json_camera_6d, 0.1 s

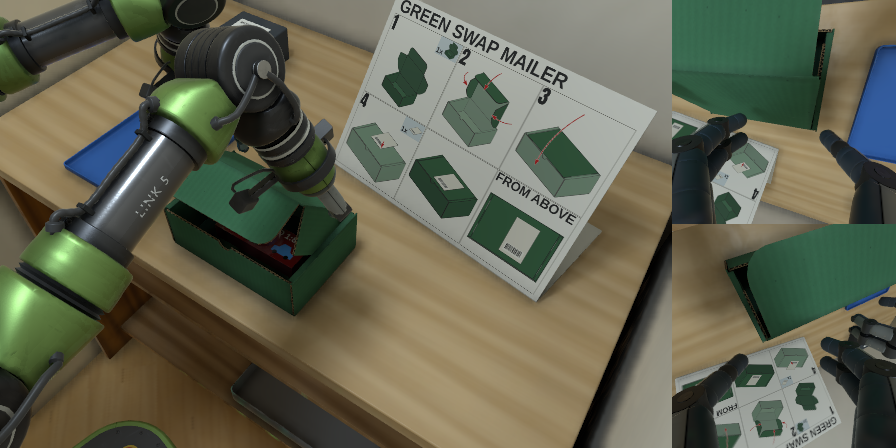R -35 -51 733, 4 16 99, -70 -70 14, 79, tips 0 -48 145, 12 48 147, -12 47 147. L -160 -134 850, 27 69 68, -75 -29 59, 79, tips 0 48 145, 12 -48 146, -12 -48 147. Base. Camera 724, 0 -66 -75
{"right": {"position": [-0.035, -0.051, 0.733], "rotation": [-0.714, 0.695, -0.085, -0.699, -0.701, 0.142], "gripper": 0.079, "thumb": [0.000, -0.048, 0.145], "index": [0.012, 0.048, 0.147], "middle": [-0.012, 0.047, 0.147]}, "left": {"position": [-0.160, -0.134, 0.850], "rotation": [-0.603, 0.667, -0.438, -0.751, -0.290, 0.593], "gripper": 0.079, "thumb": [0.000, 0.048, 0.145], "index": [0.012, -0.048, 0.146], "middle": [-0.012, -0.048, 0.147]}, "base": [0.000, 0.000, 0.000]}

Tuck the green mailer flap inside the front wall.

{"right": {"position": [-0.068, -0.058, 0.699], "rotation": [-0.637, 0.770, 0.050, -0.751, -0.633, 0.186], "gripper": 0.080, "thumb": [0.000, -0.049, 0.145], "index": [0.012, 0.049, 0.147], "middle": [-0.012, 0.048, 0.147]}, "left": {"position": [-0.128, -0.136, 0.861], "rotation": [-0.795, 0.420, -0.437, -0.587, -0.353, 0.728], "gripper": 0.079, "thumb": [0.000, 0.049, 0.145], "index": [0.012, -0.048, 0.146], "middle": [-0.012, -0.048, 0.147]}, "base": [0.000, 0.000, 0.000]}
